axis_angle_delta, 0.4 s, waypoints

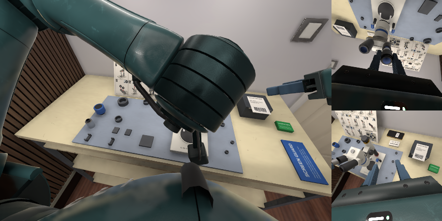R 413 -227 1156, 61 36 -71, 51 -86 0, 48. L 348 -3 1134, 71 -2 -71, 3 100 0, 30. Base. Head 10 46. Camera 109 14 1345, 68 12 -72, 17 -99 0

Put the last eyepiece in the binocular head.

left position: 0.3 0.1 -0.3; gripper: 0.0
base: 0.0 0.0 0.0
head: -0.1 0.0
